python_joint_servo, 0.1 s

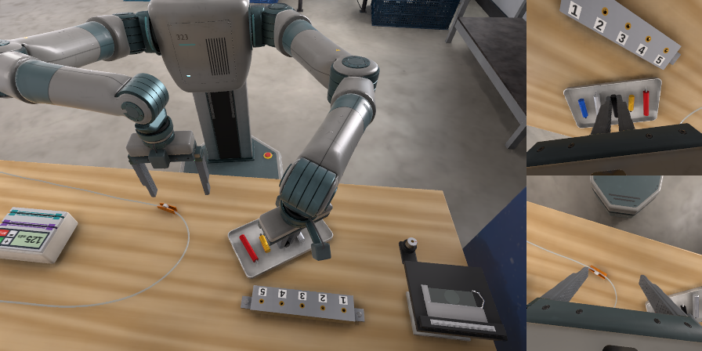R joints 107 20 -97 95 -75 87 -105, 603 -40 64, 1 1 -100, 3 100 1, 120. L joints 96 22 -90 53 104 -101 58, 736 203 27, -20 -9 -98, 43 -90 0, 13. Torso joints 500. Camera 1063 158 635, -65 1 -76, 5 100 -3
right.servo_j([1.861, 0.354, -1.689, 1.654, -1.314, 1.516, -1.829])
right.gripper.move(0.120)
left.servo_j([1.672, 0.390, -1.579, 0.930, 1.811, -1.765, 1.012])
left.gripper.move(0.013)
torso.move(0.500)

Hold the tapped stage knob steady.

right.servo_j([1.868, 0.301, -1.660, 1.608, -1.325, 1.454, -1.675])
right.gripper.move(0.114)
left.servo_j([1.725, 0.449, -1.584, 1.029, 1.819, -1.719, 0.999])
left.gripper.move(0.000)
torso.move(0.496)
